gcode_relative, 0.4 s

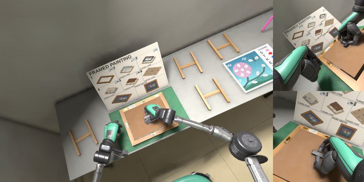R 644 -5 26, -8 38 -92, 100 2 -8, 5, tips 18 32 107, 18 59 108, 6 45 62, -10 43 56, -22 42 51. L 642 158 76, 29 -26 -92, -85 38 -37, 0, tips 21 -44 80, 18 -48 124, 6 -44 74, -10 -40 67, -22 -38 60. Base. Camera 380 14 1009, 42 -2 -91, -37 -92 -15

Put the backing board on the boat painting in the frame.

T1 G91 G1 X1.3 Y0.3 Z-6.1 A0.2 B-4.8 C0.1 S0.0
T2 G91 G1 X2.0 Y-8.3 Z-3.2 A-0.3 B0.2 C-1.5 S0.0
